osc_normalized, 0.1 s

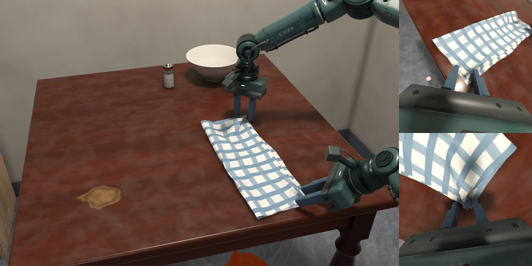R 430 -604 18, 1 1 -100, 75 -67 -1, 32. L 417 -232 25, 53 -51 -67, -67 -74 4, 32. Camera 806 380 664, -20 -80 -56, -97 24 -1

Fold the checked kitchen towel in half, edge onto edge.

[-0.002, 0.001, 0.056, -0.020, -0.024, 0.000, 0.41, -0.012, 0.008, 0.031, 0.000, 0.000, 0.000, 0.42]
